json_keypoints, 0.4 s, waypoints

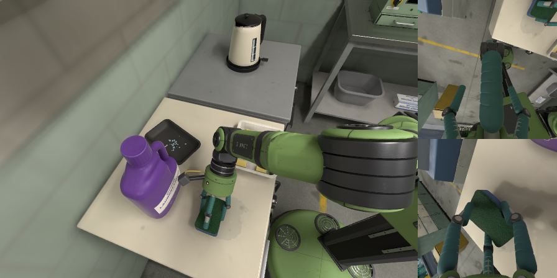R 490 -304 54, 46 43 -78, 30 -90 -32, 57. L 475 -55 303, 0 0 -100, 0 -100 0, 102. Camera 536 -174 622, -23 -53 -82, -90 43 -3
{"right": {"points": [435.1, -356.0, 147.0, 478.5, -269.8, 66.0, 501.8, -338.9, 41.5]}, "left": {"points": [475.0, -54.9, 422.7, 475.0, -115.9, 302.7, 474.8, 6.1, 302.7]}}

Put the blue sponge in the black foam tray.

{"right": {"points": [401.1, -365.2, 187.7, 464.6, -293.3, 106.4, 470.2, -364.4, 82.7]}, "left": {"points": [474.1, -54.3, 422.9, 474.2, -115.3, 303.0, 474.0, 6.7, 302.9]}}
